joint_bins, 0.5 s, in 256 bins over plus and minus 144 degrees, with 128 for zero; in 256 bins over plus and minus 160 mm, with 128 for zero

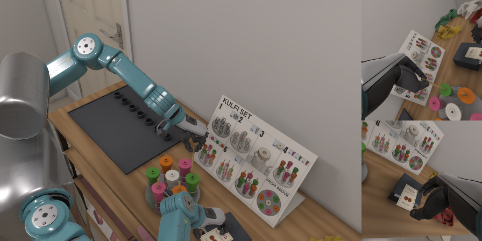R joints 100 76 -103 131 50 -70 75, 444 -318 150, 0 0 -100, 98 -19 0, 55, tips 15 12 124, 21 82 125, 4 82 126. L joints 125 0 -112 83 89 -53 64, 522 -94 260, 0 0 -100, -91 40 0, 0, tips 15 -36 124, 16 -55 125, 6 -44 71. Torso joints 339. Base. Camera 99 -749 1083, 37 65 -67, 87 -49 1

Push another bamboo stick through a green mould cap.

128 128 128 128 128 128 128 148 128 128 128 128 128 128 128 128 128 128 128 128 128 128 128 128 0 128 128 128 128 128 128 128 128 128 128 128 128 128
